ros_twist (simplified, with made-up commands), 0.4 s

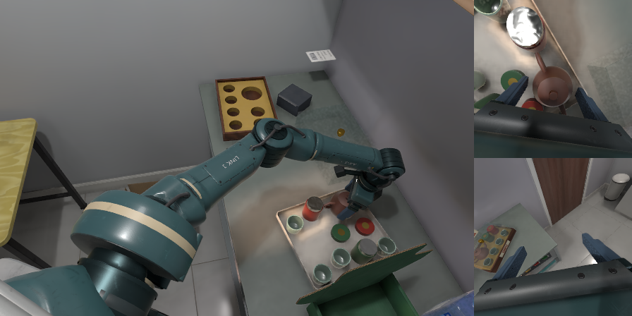R 455 -351 983, 77 2 -63, 3 -100 1, 110. L 407 615 706, -18 1 -98, 9 100 0, 93. Base. Camera 235 86 1479, -18 58 -79, 94 33 2

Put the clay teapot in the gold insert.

right_twist: {linear: {x: 0.000, y: 0.000, z: 0.000}, angular: {x: 0.00, y: 0.00, z: 0.00}}
right_gripper: {position: 0.110}
left_twist: {linear: {x: 0.000, y: -0.002, z: -0.018}, angular: {x: 0.00, y: 0.00, z: 0.00}}
left_gripper: {position: 0.093}
cmd_vel: {linear: {x: 0.000, y: 0.000}, angular: {z: 0.000}}
